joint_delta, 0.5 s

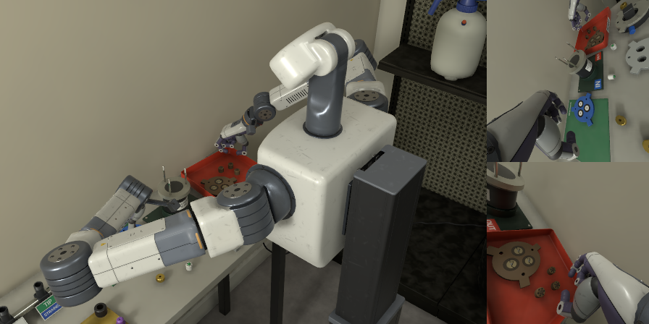R joints 84 57 -119 89 71 -19 21, 583 -314 58, 0 0 -100, 90 43 0, 15, tips 17 26 106, 17 68 108, 6 44 71, -10 41 63, -22 40 56. L joints 71 58 -93 120 43 -48 22, 508 174 141, 21 17 -96, -64 77 0, 22, tips 16 -20 107, 17 -71 108, 6 -44 74, -10 -40 66, -21 -39 59. Torso joints 767. Base. Camera -473 859 1227, 52 -60 -61, -76 -65 -1

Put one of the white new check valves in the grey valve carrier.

R618629528674524361480499t500500500i500501500m500500503r500500503l501500503 L468423449500347541432493t500495499i500503499m500501499r500500500l500500500 B500500500
